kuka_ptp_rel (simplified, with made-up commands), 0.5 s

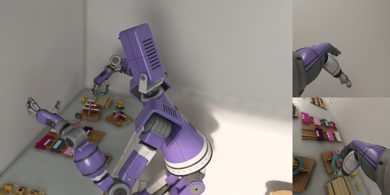R joints -20 64 64 105 99 -77 -39, 343 -494 140, -1 0 -100, 87 49 -1, 53, tips 15 11 125, 24 78 125, 6 79 125, -10 42 57. L joints 57 27 2 122 63 -42 74, 549 133 412, 28 -95 17, -93 -31 -22, 96, tips 15 12 123, 21 -106 124, 4 -106 125, -13 -107 122. Torso joints 406. Base. Camera 255 1474 1166, -9 -88 -47, -100 5 8

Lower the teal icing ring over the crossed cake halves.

R: PTP_REL {A1 2.21, A2 8.90, A3 -9.37, A4 -0.95, A5 0.67, A6 8.99, A7 5.16}
R: GRIP(38.0)
L: PTP_REL {A1 -0.02, A2 -0.01, A3 0.01, A4 0.09, A5 -0.06, A6 -0.03, A7 0.07}
